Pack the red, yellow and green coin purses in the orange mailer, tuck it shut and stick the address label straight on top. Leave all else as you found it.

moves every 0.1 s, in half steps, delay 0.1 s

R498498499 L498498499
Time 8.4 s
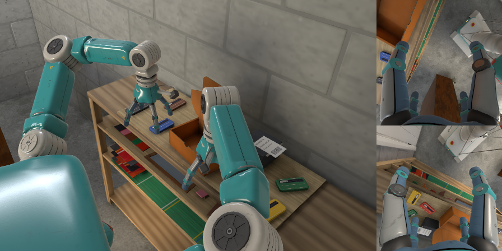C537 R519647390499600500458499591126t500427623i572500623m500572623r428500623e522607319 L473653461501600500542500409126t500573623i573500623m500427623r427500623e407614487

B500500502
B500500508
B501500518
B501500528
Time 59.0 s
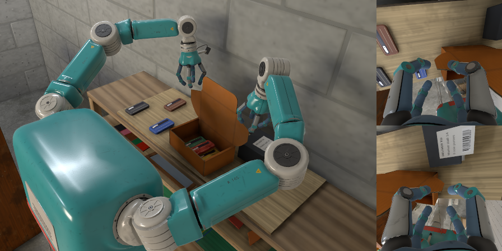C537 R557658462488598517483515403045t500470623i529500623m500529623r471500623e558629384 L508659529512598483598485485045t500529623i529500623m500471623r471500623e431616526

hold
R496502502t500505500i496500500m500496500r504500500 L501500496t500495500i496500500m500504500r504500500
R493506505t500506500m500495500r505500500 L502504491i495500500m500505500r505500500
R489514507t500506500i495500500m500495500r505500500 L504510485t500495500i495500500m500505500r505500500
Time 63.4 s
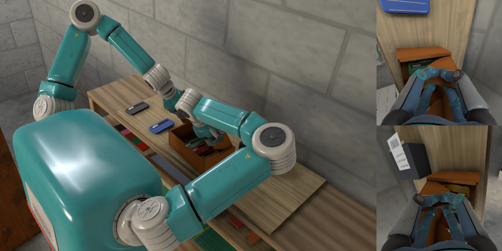C537 R528678462544583534411536528002t500492622i508500622m500508623r492500623e553625392 L500678501546583531501464593002t500507624i507500623m500491624r492500623e422593511

R491522485508484483500 L481524495513518487500i483502489r516502491e494520526
R492514491507492488500 L487518494508508491500i483502489r516502491e502522523
R495506496 L494510495504504495500i483502489r516502491e503514513
Li483502489r516502491e501506506
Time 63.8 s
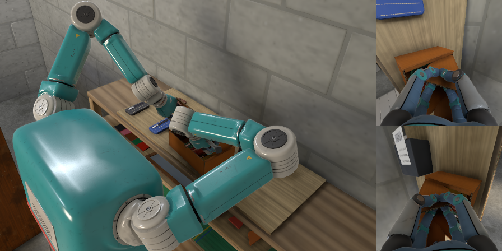C537 R526682460549576542413543523002t500492622i508500623m500508623r492500623e554626391 L498681500556576534505456590002t500507624i507500623m500491624r491500623e421596515

Li483502489m500517489r516502491
Li483502489r516502491
Rt500507497i488500493m500487493r512500494 Li483502489r516502491
Rt500502499i496500498m500496498r504500498 Li483502489r516502491
Rt500499500i501500500m500501500r499500500 Li483502489r516502491
Rt500498500i502500500m500502500r498500500 Li483502489r516502491
R500500500t500497499i503500499m500503499r497500499 Li483502489r516502491
Rt500496500i504500500m500504500r496500500 Li483502488r516502491
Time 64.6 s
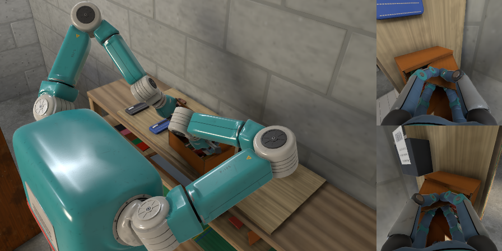C537 R526681460549576542413543523006t500491623i510500623m500510624r491500623e554626391 L498681501556576534505456590002t500507624i507500623m500491624r491500623e421596515

Rt500487500i512500499m500512499r487500500 Li483502488r516502491
Rt500486501i513500500m500510500 Li483502489r516502491
Rt500492500i510500500r492500500 Li483502489r515502491
Rt500498501i503500501r497500501 Li483502489r515502491
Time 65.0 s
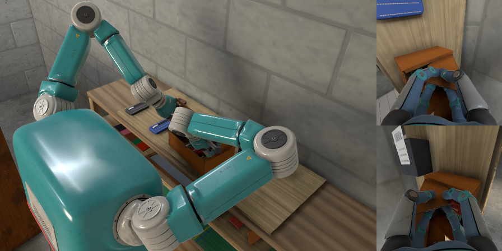C537 R526682461549577542413543523028t500478623i521500622m500519623r480500622e554626391 L498681501556576534506456590002t500507624i507500623m500491624r491500623e421596515

R497496497t500501501 Li483502489r515502491
R495492493 Li483502489r515503491
R489486488t500501500i499500500 Li483502489r515503491
R482480478 Li483502489r515503491
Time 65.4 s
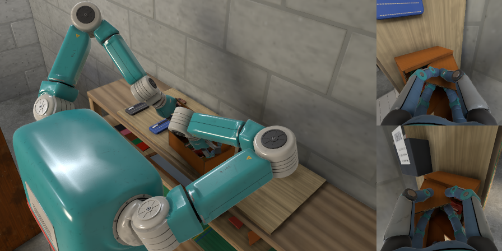C537 R526681460549577542413543523030t500478623i522500623m500521623r478500623e554626391 L498681500556576534506456590002t500507624i507500623m500491624r491500623e421596515

R480474468497500500500e496476489 Li483503489r515503491
R495472452492500507500e506474461 Li483503489r515503492
R516470439489500514500 Li483503489r515503492
R539460439481502523500 Li483503489r515503492
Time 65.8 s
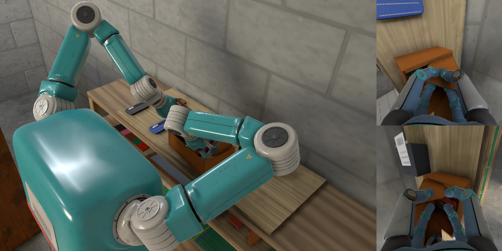C537 R523677453547579540412542522030t500478623i522500623m500521623r478500623e554622387 L498681501556576534506456590002t500507623i507500623m500491624r491500623e421596515

R551452449476502527500 Li483503489r515503492
R535466472483500517500 Li483503489r515503492
R512488492495500506500 Li483503489r515503492
Li483503489r515503492
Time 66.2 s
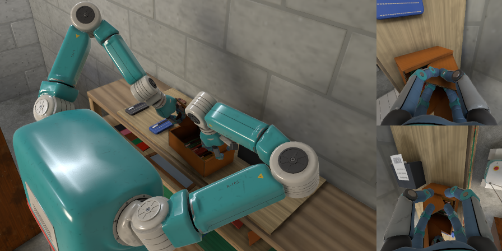C537 R531669442533590528406529517030t500478623i522500623m500521623r478500623e558620370 L498681500556576534506456590002t500507623i507500623m500491624r491500623e420596515

Li483503489r515503492
R503492503499500502500t500496500i504500500m500504500r496500500 Li483503489r515503492
R523460513488500511500t500488500i512500500m500513500r488500500 Li483503489r515503492
R541426526480502522500t500480500i520500500m500520500r480500500 Li483503489r515503492
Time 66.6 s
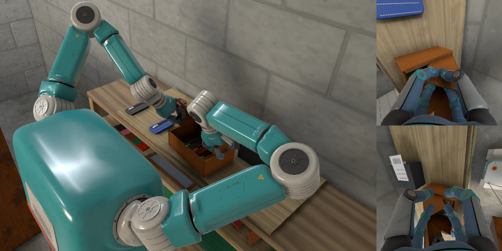C537 R532669443532590528406529517031t500477623i523500623m500522623r478500623e558621370 L498681500556576534506456590002t500507623i507500623m500491624r491500623e420596515

R543412540477502525500t500476500i525500500m500525500r475500500 Li483503489r515503492
R528418554478500524500t500477500i525500500m500525500r475500500 Li483503489r515503492
R498444573485500516500 Li483503489r515503492
R469472583492502509500r490500499 Li483503489r515503492
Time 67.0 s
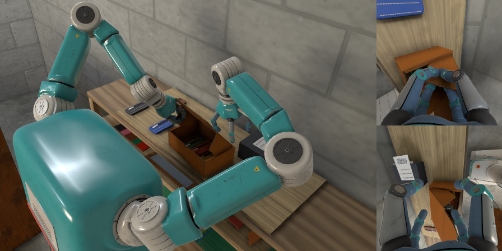C537 R539651453514598511402512514089t500448624i551500624m500551624r450500624e553616383 L498681500556576534506456590002t500507623i507500623m500491624r491500623e420596515

R448492587496502505500r496500499 Li483503489r515503492
R436506585 Li483503489r515503492
R431512586 Li483503489r515503492
R435510581 Li483503489r515503492
